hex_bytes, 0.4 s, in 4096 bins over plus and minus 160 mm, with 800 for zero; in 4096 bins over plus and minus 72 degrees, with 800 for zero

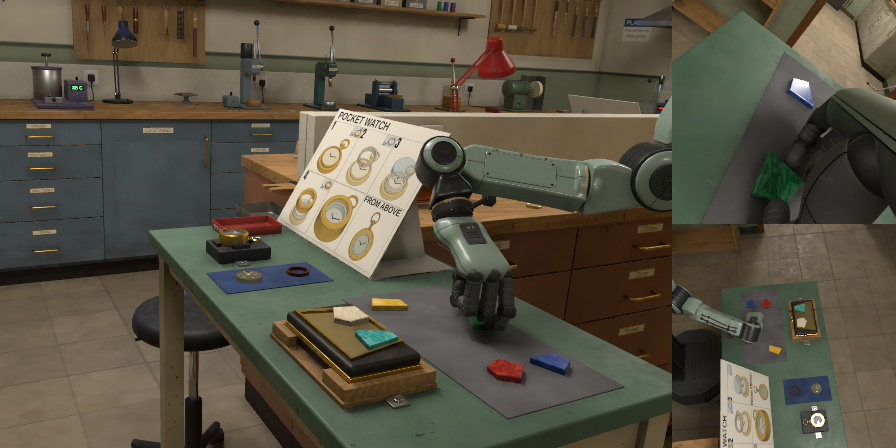R 242 402 966, 0 100 0, 39 0 -92, 22, tips 22 27 129, 23 84 131, 8 53 90, -13 49 79. Base. Camera 404, 1 26 97, 100 -6 0

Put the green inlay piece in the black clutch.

800800808800800800DA97FB8167EC8027CF7ED8008007D88008067E9800800800
